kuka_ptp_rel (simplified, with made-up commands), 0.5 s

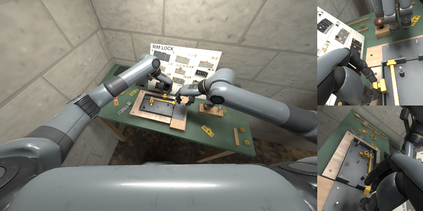R joints 21 75 -34 138 70 -53 1, 444 -138 985, 1 1 -100, 50 87 1, 24, tips 17 26 124, 25 67 125, 6 67 124, -13 40 67. L joints 53 24 -48 80 81 -74 -27, 558 -48 930, -22 3 -98, -13 99 6, 2, tips 17 -33 123, 25 -59 125, 6 -45 63, -14 -43 56. Torso joints 710. Base. Camera 120 -1 1452, 55 -1 -84, -1 -100 0

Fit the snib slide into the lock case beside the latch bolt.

R: PTP_REL {A1 -0.17, A2 0.12, A3 0.05, A4 0.17, A5 -0.09, A6 0.08, A7 0.07}
R: GRIP(24.7)
L: PTP_REL {A1 0.65, A2 -0.86, A3 1.09, A4 -2.71, A5 3.77, A6 -2.35, A7 -7.46}
L: GRIP(0.0)
L: SET_thumb({thumb_x -2.3, thumb_y 0.3, thumb_z -0.4})
